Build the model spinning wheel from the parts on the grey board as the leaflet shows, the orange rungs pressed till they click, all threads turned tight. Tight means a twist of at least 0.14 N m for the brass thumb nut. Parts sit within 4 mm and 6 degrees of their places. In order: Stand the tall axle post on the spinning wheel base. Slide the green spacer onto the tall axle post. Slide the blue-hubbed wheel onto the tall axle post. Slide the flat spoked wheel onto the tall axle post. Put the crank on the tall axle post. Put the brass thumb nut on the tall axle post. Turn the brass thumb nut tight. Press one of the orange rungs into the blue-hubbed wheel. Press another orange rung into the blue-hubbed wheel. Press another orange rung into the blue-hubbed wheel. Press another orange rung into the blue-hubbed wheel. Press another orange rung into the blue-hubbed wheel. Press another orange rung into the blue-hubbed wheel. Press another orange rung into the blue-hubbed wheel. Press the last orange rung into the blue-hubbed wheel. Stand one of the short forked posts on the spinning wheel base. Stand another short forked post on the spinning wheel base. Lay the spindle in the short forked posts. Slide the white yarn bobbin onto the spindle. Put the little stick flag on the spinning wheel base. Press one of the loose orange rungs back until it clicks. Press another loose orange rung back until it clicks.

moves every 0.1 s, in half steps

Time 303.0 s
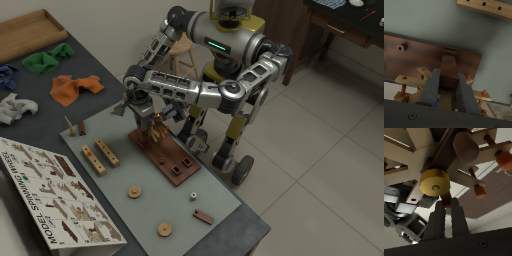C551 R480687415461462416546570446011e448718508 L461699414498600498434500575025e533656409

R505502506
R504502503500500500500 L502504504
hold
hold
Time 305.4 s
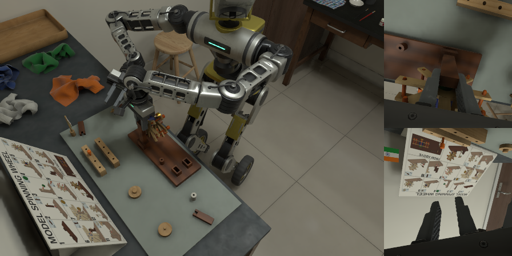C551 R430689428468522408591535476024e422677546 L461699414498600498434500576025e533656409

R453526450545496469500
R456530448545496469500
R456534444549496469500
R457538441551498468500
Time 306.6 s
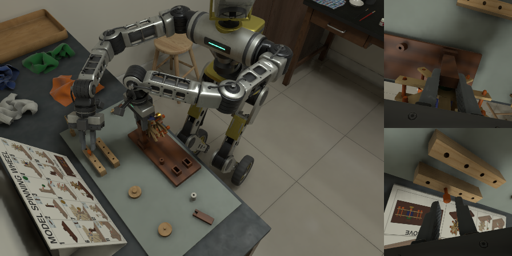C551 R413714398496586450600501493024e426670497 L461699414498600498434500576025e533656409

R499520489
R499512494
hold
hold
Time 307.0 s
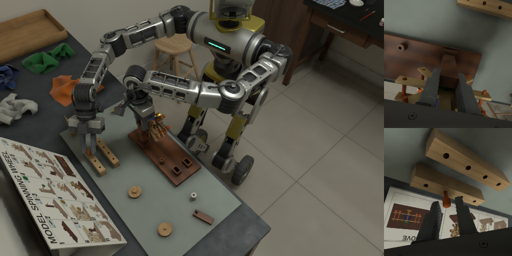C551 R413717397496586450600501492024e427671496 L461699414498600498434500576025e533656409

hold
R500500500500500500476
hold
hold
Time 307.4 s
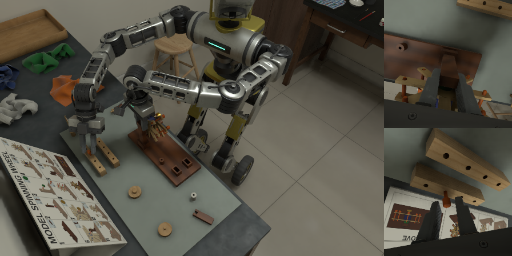C551 R413717397495586450600501492024e427671496 L461699414498600498434500576025e533656409

hold
hold
hold
hold
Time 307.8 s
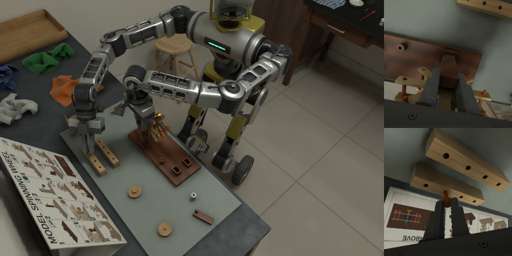C551 R413717397495586450600501492011e427671496 L461699414498600498434500576025e533656409

hold
R498490501
R498468501e497478499
R500450500498500501500
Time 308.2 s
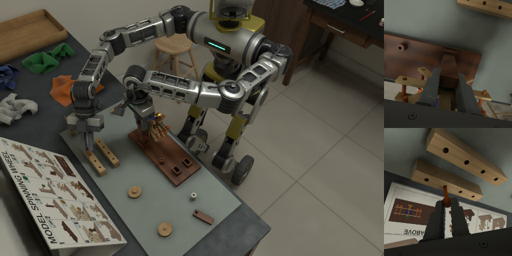C551 R413714397496586450600501492011e426669496 L461699414498600498434501576025e533656409

R500446500496500502500
R500450509488500508500
R502458526474500520500
R507466541462500526500
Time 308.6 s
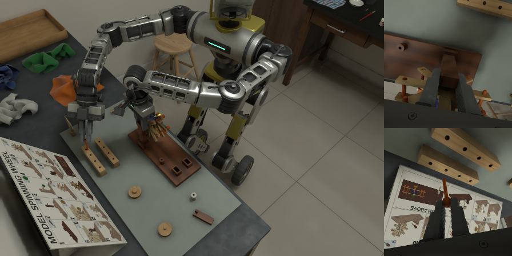C551 R413703399489580441599508492011e423666503 L461699414498600498435500576025e533656409

R517474556457500530500
R528478564455502531500
R539480568454502534500
R543478568455502536500
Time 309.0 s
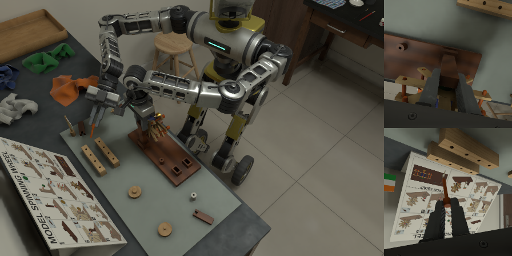C551 R418698413472553420595527484011e419671528 L461699414498600498434500576025e533656409

R549474567455504536500e513554580
R555470564457506535500e520564566
R560468562457508535500e522562549
R566466561456510538500
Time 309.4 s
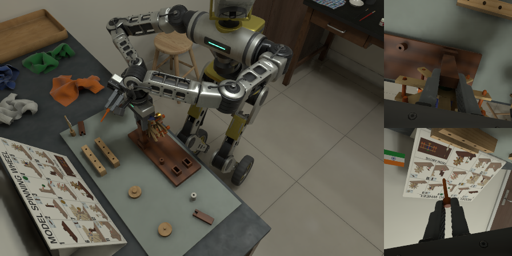C551 R431692429458512410583545467011e422683542 L461699414498600498434500576025e533656409

R576464558454510538500
R587462553456512538500
R598464547457514535500
R606466538461514533500e543590447
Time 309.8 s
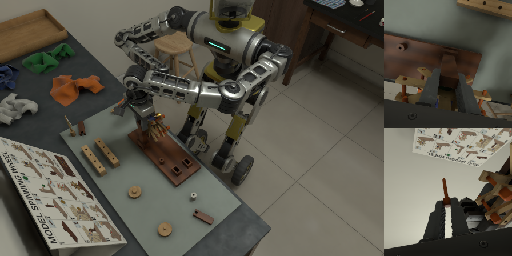C551 R448685439453477415569551448011e428698542 L461699414498600498434501576025e533656409

R614472526467514528500e552592429
R621480509477510521500e565590416
R621488491487506511500e577584412
R612496473e581568412
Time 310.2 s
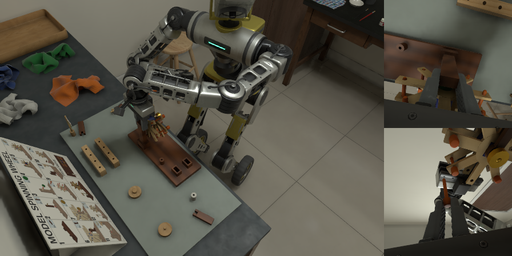C551 R476680441452455425557550434011e442717526 L461699414498600498434501576025e533656409

R583504461e568544426
R537506453
R504506458
hold
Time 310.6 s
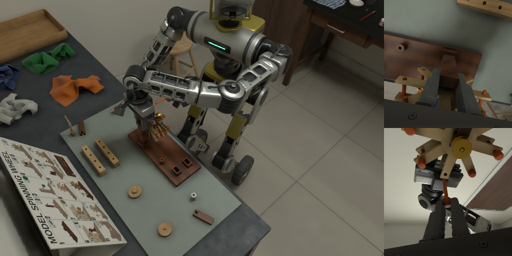C551 R483681433452455425556550434011e451722514 L461699414498600498434500576025e533656409

R497502495
hold
hold
R495502494498498501500
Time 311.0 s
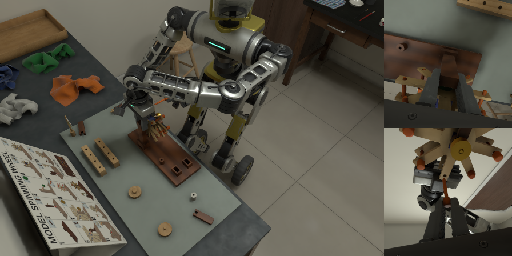C551 R483682433452455424557550435011e451722514 L461699414498600498434500576025e533656409

R492502488499496503500
R489502487
R488500490
R489500492
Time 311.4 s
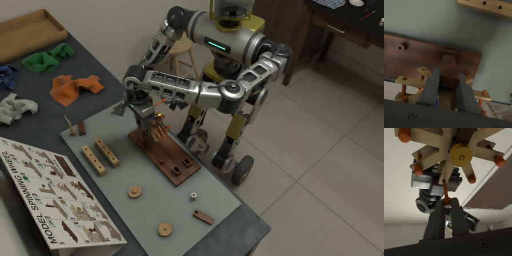C551 R480682430454454424557550435011e449721514 L461699414498600498434500576025e533656409

R492500493
R496500496
hold
hold
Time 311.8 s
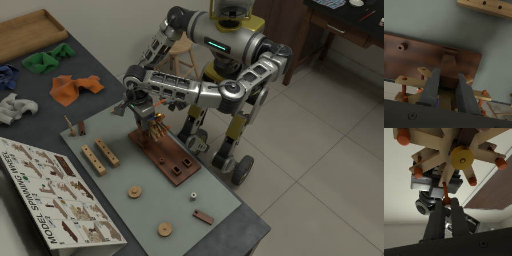C551 R480682429454454424557550435011e449720514 L461699414498600498435500576025e533656409

R489500492
R481500485
R480498483
R484498486
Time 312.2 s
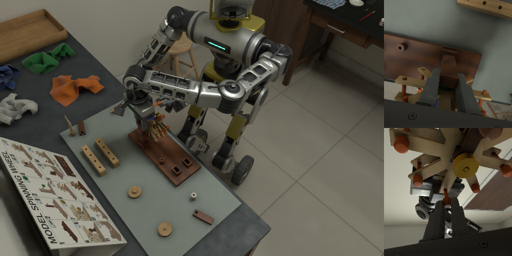C551 R476682426454454424557550435011e447719514 L461699414498600498435500576025e533656409

R485500487
R485500487
R480500483e489488492 L503504505
R476500479 L504504504
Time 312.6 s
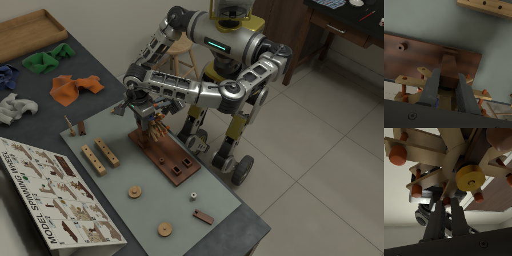C551 R473681423455454424557550435011e445718513 L461699414498600498434500576025e533656409

R478500482 L505504506
R479502484 L507504510
R490504494 L507504510
R502506504 L504504509
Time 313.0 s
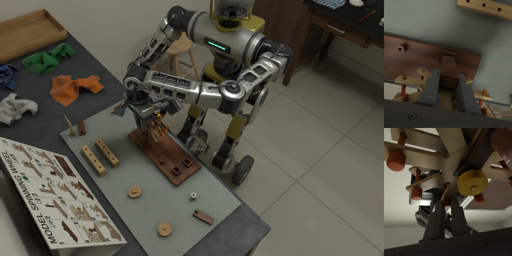C551 R472681422455453424557550435011e444717513 L461699413497600497434500575025e533656409

R506506508 L504504507
R509504509
hold
hold
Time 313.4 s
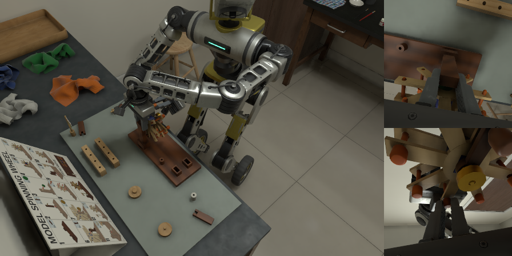C551 R473682424454454424557550435011e445718513 L461699414498600498435501576025e533656409

hold
R499502498501500502500
R498500496500498504500
R496500497
hold
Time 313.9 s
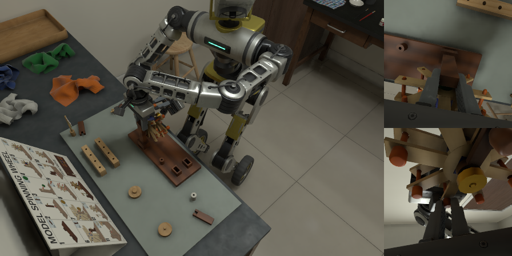C551 R473682423456453424557552436011e445717514 L461699414498600498435500576025e533656409

hold
hold
R500502500500500500523
hold
R500500500
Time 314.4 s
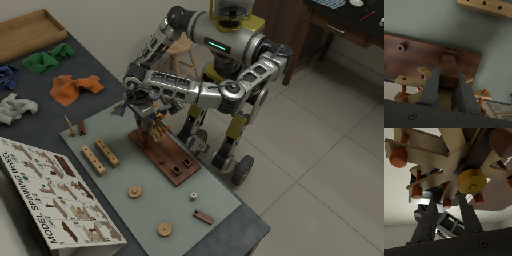C551 R473682423456453423557552436034e445717514 L461699414498600498435500576025e533656409

hold
R504504507
R513514522
R520516530505506488500e522520504
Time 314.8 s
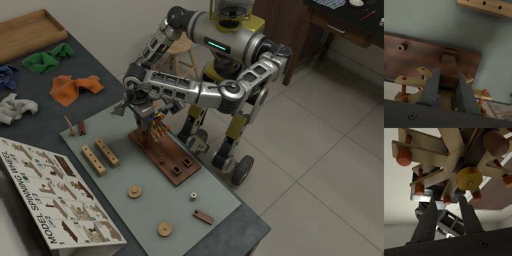C551 R474684426455454424557551436034e445718515 L461699414498600498435501576025e533656409

R521508528513514469500e551534481
R520516517518520455500e579544465
R518540509521524452500e592546465
R513558503519524457500e586536475
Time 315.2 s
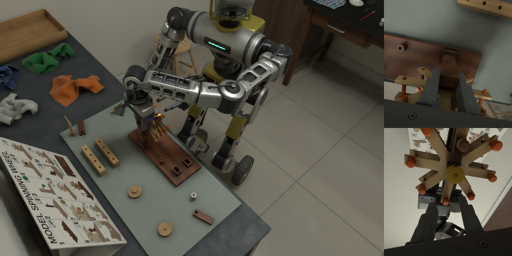C551 R478689429433482428562541433034e460726510 L461699414498600498435500576025e533656409

R504564498513520464500e565526487
R494550492510514475500
R486528485505508484500
R479512481503504492500
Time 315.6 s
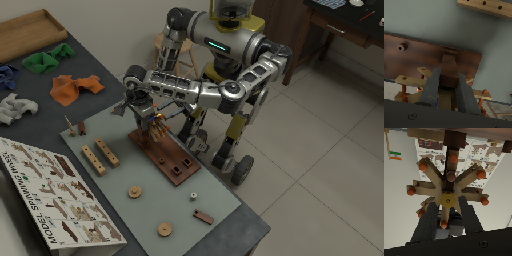C551 R477698427425498434561535429034e469730508 L461699414498600498435500576025e533656409

R477504480
R481500485
hold
hold
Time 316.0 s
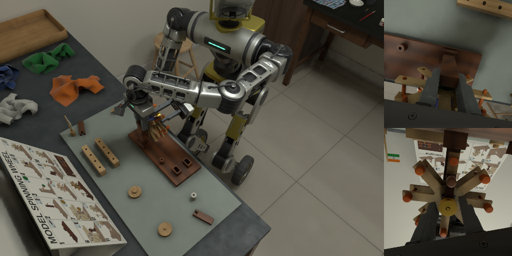C551 R474699425425499434561535429034e468729507 L461699414498600498435500576025e533656409

hold
R500500500500500500483
hold
hold
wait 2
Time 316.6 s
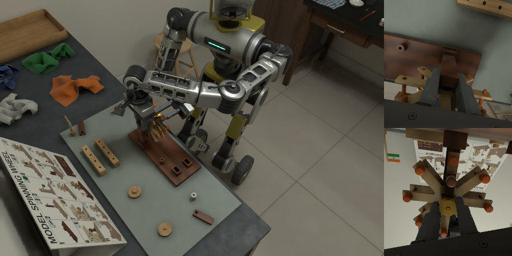C551 R474699425425499434561535429024e468729507 L461699414498600498435500576025e533656409

R500498500
R500498500490500489490
R500498500469500473500
R500498500465500471500e510504506
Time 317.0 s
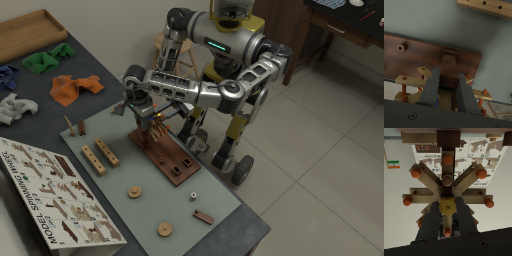C551 R474698425425499434564519426025e470730508 L461699414499600497435501576025e533656409

R500500500479500481500
hold
hold
R500502500497500499511 L501504502504500498515
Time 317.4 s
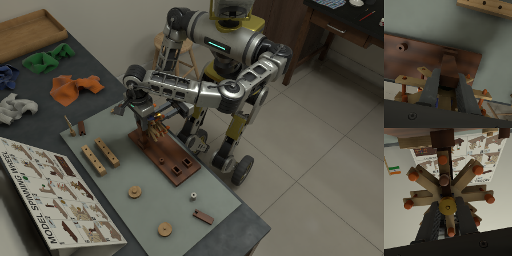C551 R474698425425499434565513425025e470730508 L461699414499600497435501576025e533656409

hold
hold
R500500500499500498500
R504500503 L501494502
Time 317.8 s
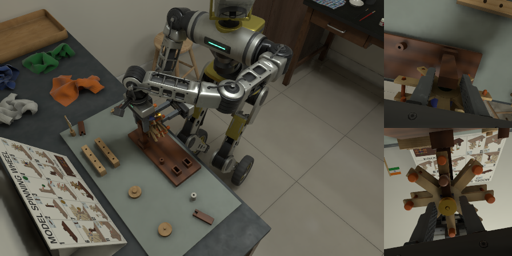C551 R474698425425499434565512425036e470730508 L461699414499600499435500576040e533657409

R519500520503500501500 L501472502
R531504540507500505500 L501448497500504500500
R506516562520500517500 L497446477499514498500
R465526569530500528500e445496568 L495462449497526495500
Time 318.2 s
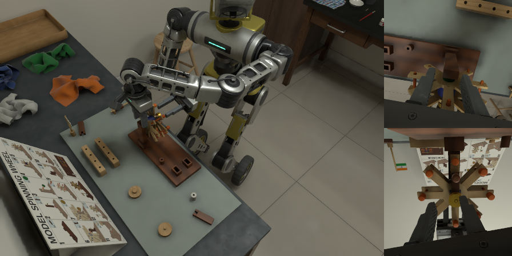C551 R476701435425499434564525427036e471732513 L461690411500600499440501580040e532652411

R426528557537500533500e414478574 L503490416496538491500
R401522539539500534500e402460572 L521516394496546488500
R388512513542492530500e395442568 L545528388496550488500
R388504491545482522500e394422560 L563528397498550487500
